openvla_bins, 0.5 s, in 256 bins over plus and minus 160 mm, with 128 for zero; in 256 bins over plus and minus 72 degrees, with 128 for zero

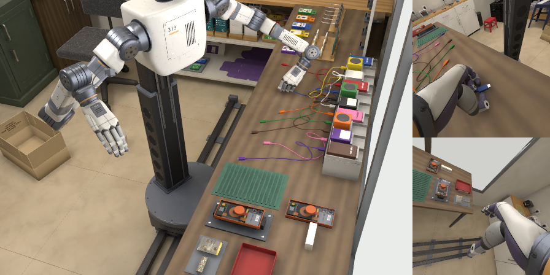R -287 9 1323, 7 75 66, 67 46 -58, 96, tips 15 -12 123, 21 106 124, 4 106 125, -13 107 122, -28 104 102. L 379 -242 2107, -20 56 80, 66 -53 53, 12, tips 18 -28 106, 18 -66 107, 7 -44 74, -10 -40 66, -21 -39 60. Base. Camera 1237, -6 -75 -66

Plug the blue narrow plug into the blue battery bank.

128 128 128 128 128 128 255 128 128 128 128 128 128 128 128 128 128 128 128 128 128 128 128 128 128 128 128 128 8 128 124 128 129 134 128 128 128 128 128 128 128 128 128 128 128 128 128
